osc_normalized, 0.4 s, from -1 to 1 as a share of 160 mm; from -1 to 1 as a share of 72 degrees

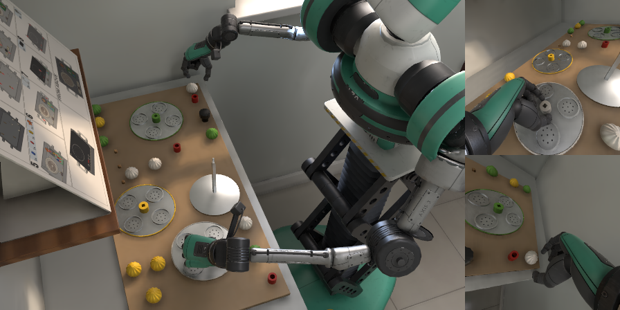R 260 -551 68, 0 0 -100, 78 -62 0, 27, tips 15 18 124, 15 76 125, 6 43 74, -10 40 66, -21 39 60. L 496 14 33, -25 -33 -91, -79 61 0, 19, tips 15 -23 124, 15 -71 125, 6 -43 74, -10 -40 66, -21 -39 60. Base. Camera 718 609 1152, -29 -57 -77, -89 45 0

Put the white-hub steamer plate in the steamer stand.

[0.000, 0.000, 0.000, 0.000, 0.000, 0.000, 0.45, 0.000, 0.000, 0.000, 0.000, 0.000, 0.000, 0.000, 0.000, 0.000, 0.000, 0.000, 0.000, 0.000, 0.000, 0.000, -0.001, -0.002, -0.008, 0.000, 0.000, 0.000, 0.78, -0.001, -0.034, 0.000, 0.002, 0.040, 0.000, 0.000, 0.000, 0.000, 0.000, 0.000, 0.000, 0.000, 0.000, 0.000, 0.000, 0.000, 0.000]
